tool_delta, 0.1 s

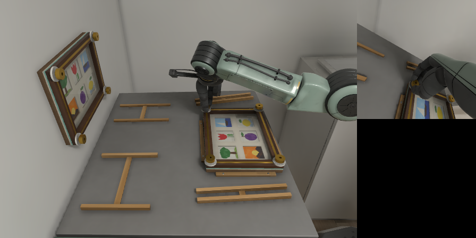R 75 474 746, 0 100 4, 24 -3 97, 13, tips 15 39 148, 31 69 149, 8 74 150, -13 51 67. Base. Camera 1306, -2 58 81, 100 4 0

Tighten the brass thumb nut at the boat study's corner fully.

R500500500500500501487t504505499i499498500m500496499r500499501 B500500500
